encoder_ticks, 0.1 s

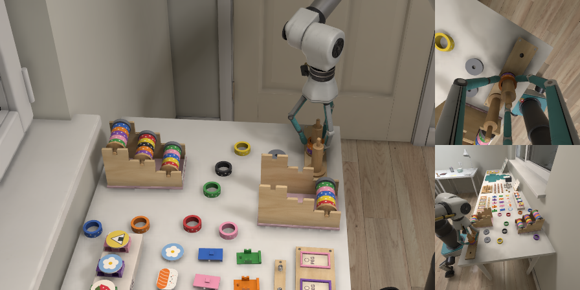R joints 61 90 -82 130 -106 72 59, 290 -342 51, 0 0 -100, -96 29 0, 40, tips 0 -26 198, 22 14 199, -23 14 199. Torso joints 325. Base. Camera 712 891 1115, -10 -76 -64, -99 15 -2
2746,3073,1111,3524,841,2867,2717,40,0,-26,198,22,14,199,-23,14,199,325,0,0,2048

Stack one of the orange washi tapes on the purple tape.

2746,3075,1111,3523,841,2866,2716,42,0,-28,198,23,14,199,-23,14,199,325,0,0,2048
